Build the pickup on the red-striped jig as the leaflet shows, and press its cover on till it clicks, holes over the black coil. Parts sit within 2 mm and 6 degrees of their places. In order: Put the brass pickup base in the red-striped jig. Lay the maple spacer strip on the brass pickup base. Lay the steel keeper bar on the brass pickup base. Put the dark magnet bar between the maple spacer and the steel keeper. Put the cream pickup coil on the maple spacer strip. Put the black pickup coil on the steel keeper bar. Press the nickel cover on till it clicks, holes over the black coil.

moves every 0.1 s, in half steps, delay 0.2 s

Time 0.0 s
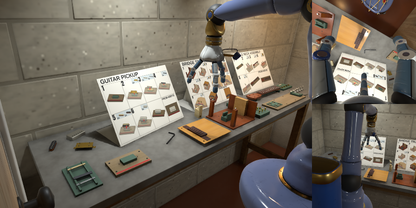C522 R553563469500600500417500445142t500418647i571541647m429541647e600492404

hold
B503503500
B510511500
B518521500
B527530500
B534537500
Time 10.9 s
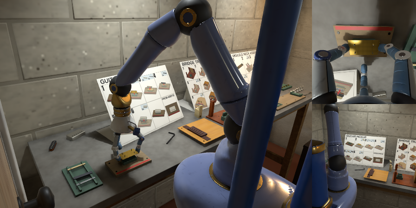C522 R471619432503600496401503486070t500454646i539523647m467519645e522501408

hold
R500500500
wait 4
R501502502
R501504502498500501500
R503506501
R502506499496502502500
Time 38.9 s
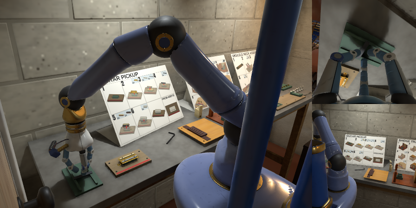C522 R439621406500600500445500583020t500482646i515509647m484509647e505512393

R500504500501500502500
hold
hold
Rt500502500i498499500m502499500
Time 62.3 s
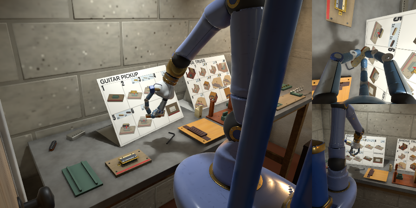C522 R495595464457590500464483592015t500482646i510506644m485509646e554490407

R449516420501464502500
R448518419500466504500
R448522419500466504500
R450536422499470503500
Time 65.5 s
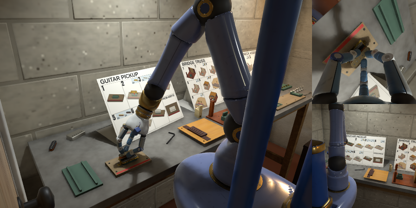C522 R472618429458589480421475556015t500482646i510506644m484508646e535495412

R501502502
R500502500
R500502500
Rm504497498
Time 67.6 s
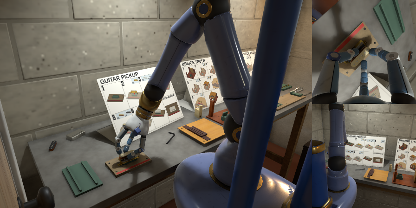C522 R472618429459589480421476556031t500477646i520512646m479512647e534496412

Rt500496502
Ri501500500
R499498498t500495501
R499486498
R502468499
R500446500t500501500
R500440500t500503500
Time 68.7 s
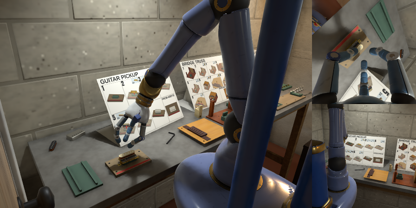C522 R472605429458589480421475556032t500475647i521512647m479512647e543492407

hold
hold
B500502500
B500509500
B500518500
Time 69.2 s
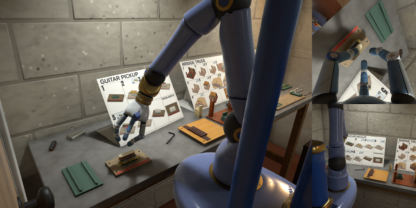C522 R472605429458589480421475556032t500476646i521512647m479512647e544492406

R499500498 B499528500
B499535500
B500541500
B500544500
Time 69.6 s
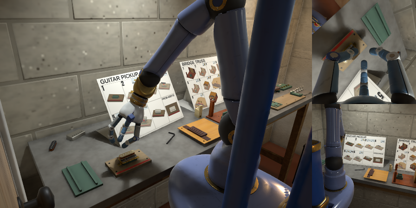C522 R466605425458589480421475556032t500476646i521512647m479512647e538492402

B499545500
B499542500
B499537500
B500530500
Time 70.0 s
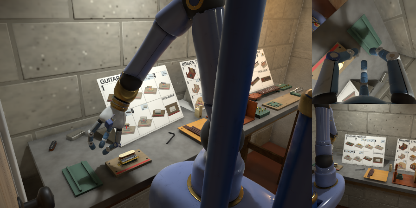C522 R451605414459589480421476556032t500476646i521512647m479512647e523492392

B500521500
B500511500
hold
hold
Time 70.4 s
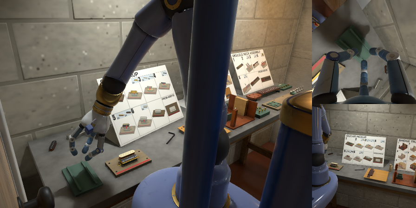C522 R440605407459589480421476556032t500476646i521512647m479512647e513492384

hold
hold
R493500508
R483500519500502500500t500497500i503502500m497501500
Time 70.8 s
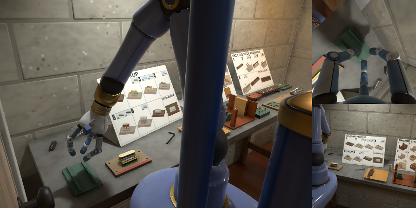C522 R440605406458589480421475556032t500476646i521512647m479512647e512492384

R469500537501510497500t500491500i508505500m492504500
R454498553503522492500t500486500i512507500m488507500
R436498570506544484500t500484500i515509500m485509500
R422500582505566478500t500483500i516509500m484509500
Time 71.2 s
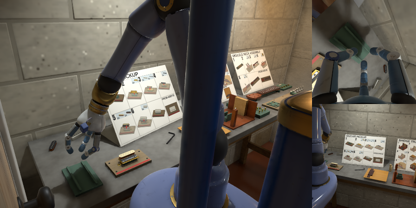C522 R436605411459589481422476558039t500472646i524513647m476513647e508493386

R416500589503580474500
R415500591501588471500e380562480
R415500591496590469500e368586488
R413504592492590470500i501501500
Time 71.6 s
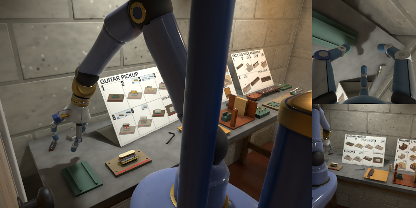C522 R422605428469595499451485586078t500452646i541523647m459523647e493499386

R422526588491582476500
R434548576489570481500
R459562548489550490500
R481564525493530495500
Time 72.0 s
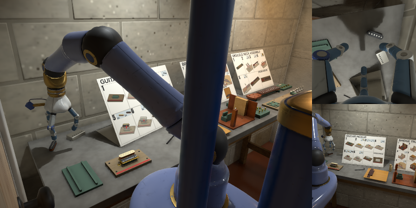C522 R405606448494600505510496599083t500450646i543525647m457525647e466522391

R495544507497514499500
R498526501
R500510500
hold
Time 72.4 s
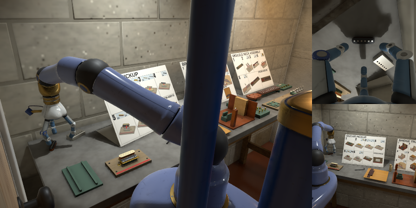C522 R399618454501600500535500594083t500450646i543525647m457525647e458540401

hold
R500500500
hold
hold
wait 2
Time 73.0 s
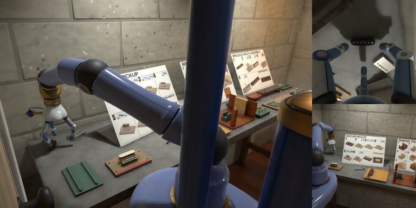C522 R399620454500600500535500594083t500450646i543525647m457525647e458540401

hold
R501508497500502500500
R500518496
R500524496
R501524497
R500518500
R500510500
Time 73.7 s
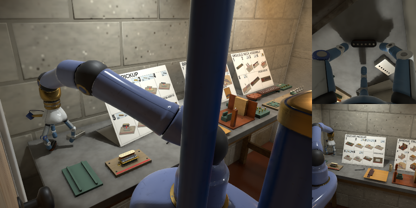C522 R399623454500600500536500593083t500450646i543525647m457525647e457541400

R500504500
hold
Rt500503500i498499500m503499500
Rt500508500i493496500m507496500
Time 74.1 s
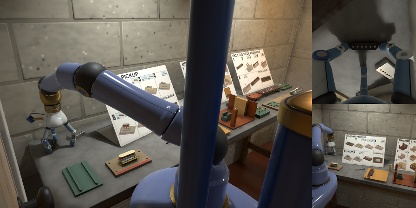C522 R399626454500600500536500593083t500450646i543525647m457525647e457542400

Rt500502500i497499500m502499500
Rt500504499i495497499m505497499
hold
Rt500504500i496496500m504498500
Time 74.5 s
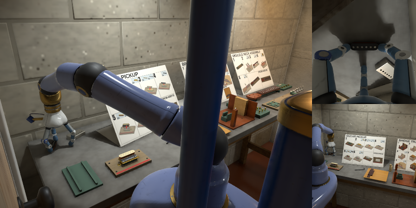C522 R399626454500600500536500593075t500454646i540524647m461523647e457542400

Rt500504500i496496500m503498500
hold
hold
R501488502
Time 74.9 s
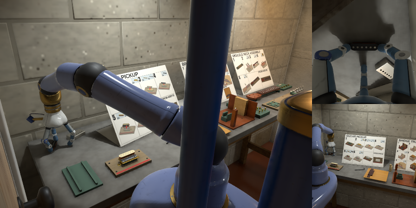C522 R399626454500600500536500593070t500455646i538523647m465520646e457542400

R503476501500498500500
R510456497500490500500
R523442491500476500500
R556444482499454503500
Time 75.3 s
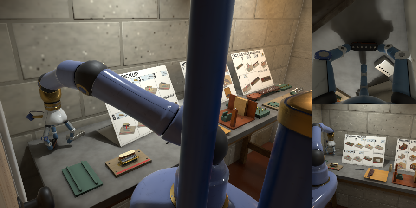C522 R400623454500600500535500594070t500455646i538523647m466520646e457541400

R588458471498434501500i497495499
R603474466500420500500e561406464
R603490466500412500500
R600498468499410498500
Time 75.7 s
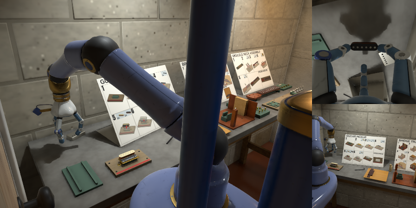C522 R413612449499600500497500600070t500455646i538523647m466519646e465524395

R596498470499410498500
R594498470499410498500
R596500470501410497500
R601500470501410497500
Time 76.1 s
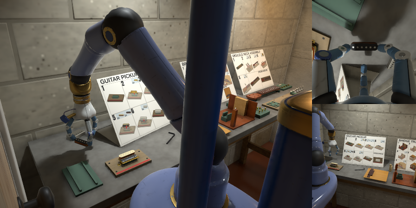C522 R434612443499600499436500577070t500455646i538523646m466519646e480508392

R603498469498412496500
R606500467498418496500
R604502468499428498500
R587506474499448498500
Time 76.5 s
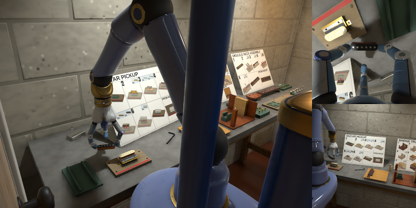C522 R456612436500600499402500522070t500455646i538523646m466519646e496498390

R564510481498468496500
R535514490
R512514497499496498500
R502510499
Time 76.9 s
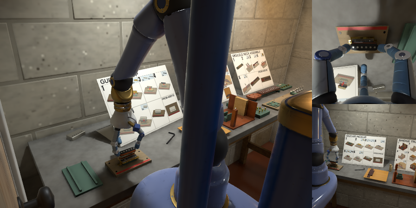C522 R472614430501600499401501488070t500455646i538523646m466519646e509493388

R500504500
hold
hold
hold
hold
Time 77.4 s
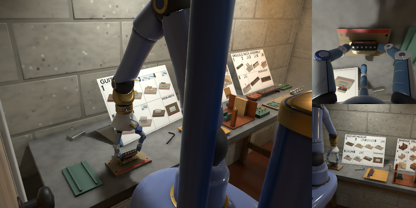C522 R473615430501600499401501488070t500455646i538523646m466519646e509493388

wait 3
R500500500502500499500
R500502500501500497500
R500504500501500497500
R498504501
R500502500
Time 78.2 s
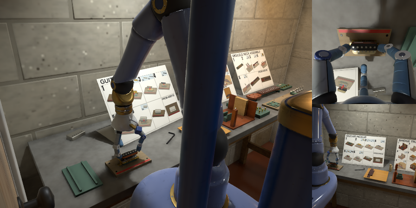C522 R473616430502600500401502488070t500455646i538523646m466519646e508493388

R500502500
R500504500
R500506500
R500506500
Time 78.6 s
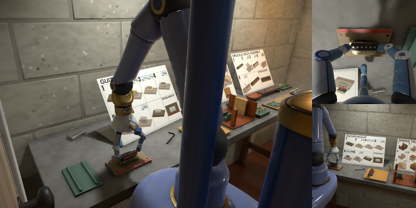C522 R473616430503600500401503488070t500455646i538523646m466519646e507494389

R500504500
R500504500
hold
R500502500
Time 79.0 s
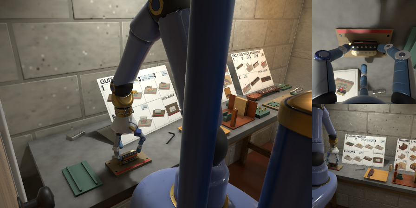C522 R473618430503600500401503488070t500455646i538523646m466519646e506494389

R500502500
R500504500
hold
R501502502
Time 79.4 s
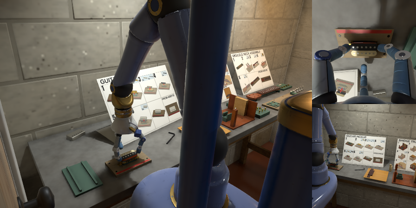C522 R473618430503600500401503488070t500455646i538523646m466519646e506494390

R501502502
R500502500
hold
R500502500
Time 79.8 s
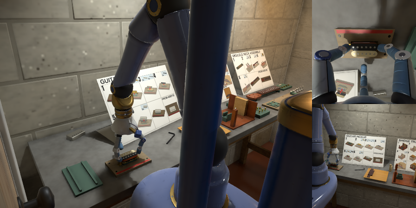C522 R473619430503600500401503488070t500455646i538523646m466519646e505495390

hold
R500500500
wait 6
Rt500502500i499497500
Rt500501500i500499500
Rt500499500i501500500m499501500
Rt500498500i501501500m498501500
Rt500497500i502501500m497502500
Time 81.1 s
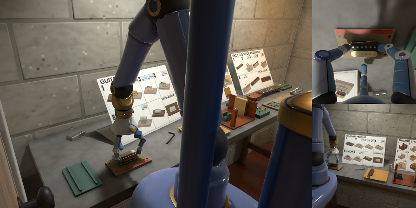C522 R473619430503600500401503488072t500454646i539523646m465520646e505495390

Rt500497500i503501500m497502500
Rt500497500i503502500m497502500
Rt500499500i502501500m494503500
hold
Rm496502500
hold
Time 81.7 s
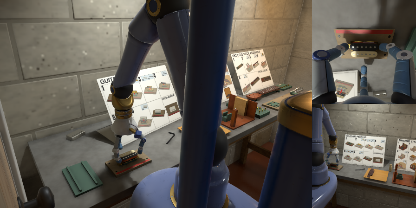C522 R473619430503600500401503488080t500451646i542525646m460523646e505495390

hold
R500490500
R497478499t500503500i498498500m503499500
R483464501500504500500t500502500
R463460506499508498500t500506499i492495499m508495499
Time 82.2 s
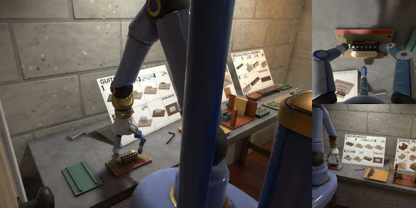C522 R473619430503600500401503488082t500451646i542525646m458524646e506494390

R431470513500512500500t500503500i497498500m503498500
R403486520500518500500t500506500i494497500m506497500
R394498533500526500500t500500501i501501501m499501501
R397502549499530503500
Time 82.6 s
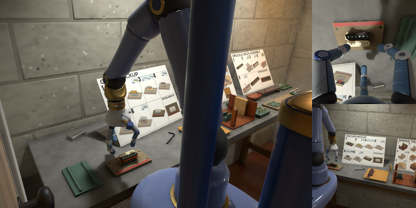C522 R465611432503600500400503493070t500456646i537521646m463521646e505494388

R405502565500532504500i502501500
R412500575502532504500
R414500581502534504500
R415502583502534504500
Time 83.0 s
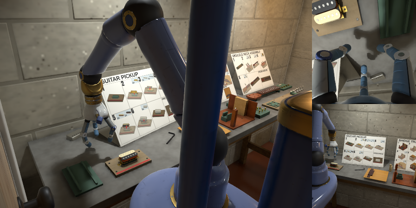C522 R443611442503600499401503514071t500456647i538522647m463522647e489503395

R416502584502532504500
R418504583502530504500
R423508581502526504500
R430516576502522504500
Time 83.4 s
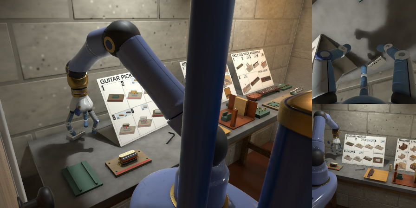C522 R425611459502600499407502538071t500456647i538522646m462522647e476518406

R449532555502516504500
R470542534502510504500
R486534518
R496522506
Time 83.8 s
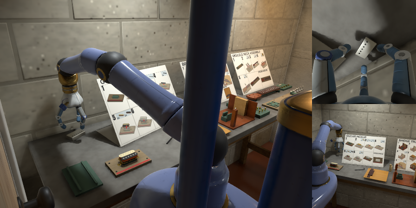C522 R410614474501600499415502552071t500456647i538522646m462522647e467539418

hold
hold
hold
hold
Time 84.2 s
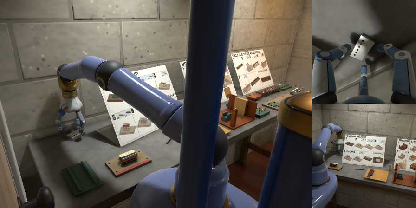C522 R408620476500600500416500554071t500456647i538522646m462522647e466544420

hold
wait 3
R499510498
R499518498
R497524499
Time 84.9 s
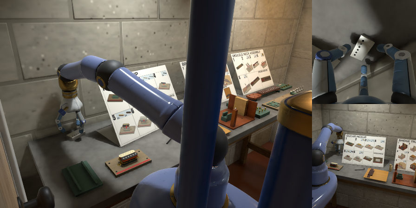C522 R408620476500600500416500554071t500456647i538522646m462522647e466544420

R499524498
R500518500
R500510500
hold
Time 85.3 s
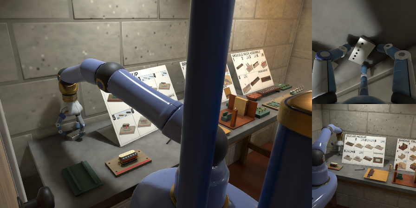C522 R408624476500600500416500554071t500456647i538522646m462522647e465546420

hold
Rt500503500i498499500m502499500
R500500500t500509500i493496500m507496500
Rt500513500i490494500m510494500
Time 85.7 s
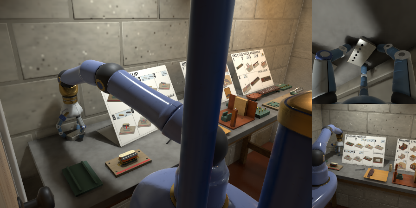C522 R408626476500600500416500554071t500456647i538522646m462522647e465546420

Rt500513500i490494500m511494500
Rt500502500i490494500m504498500
Rt500504498i498497499m502497499
Rt500508497i496495497m505494497
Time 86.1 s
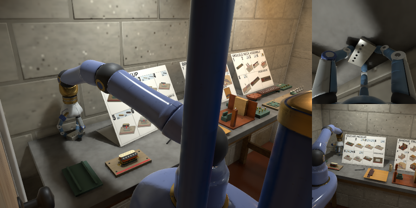C522 R408626476500600500416500554054t500465648i530519647m471519647e465546420

Rt500512497i495494497m508493497
Rt500511497m507493497
Rt500510497
Rm505492498
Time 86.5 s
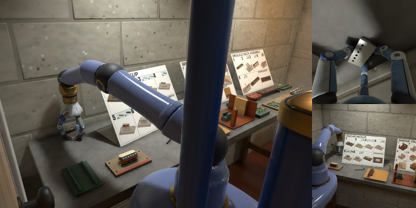C522 R408626476500600500416500554051t500465647i528518646m472518646e465546420

Ri495493498
hold
R500498500
R502488499
R502476499i497493498m504492498
R505458493
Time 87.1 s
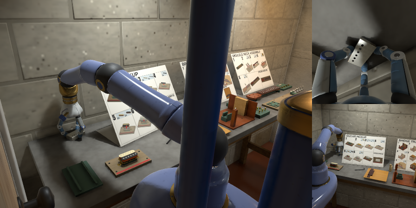C522 R408626476500600500416500554051t500465647i528517646m472517646e465546420

R513444485500504500500e506454475
R534442459499508498500i494495498m507495497
R557452433499510498500
R573472416499514498500
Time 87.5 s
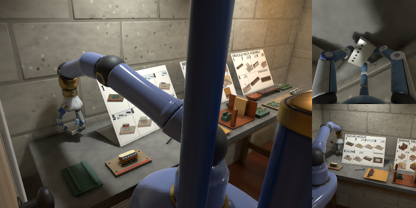C522 R410616473500600500417500555051t500465647i528517646m472517646e466540418

R579490411499516498500m503494499
R583498414498516496500
R587498418498518496500i495493498
R595498426498518496500
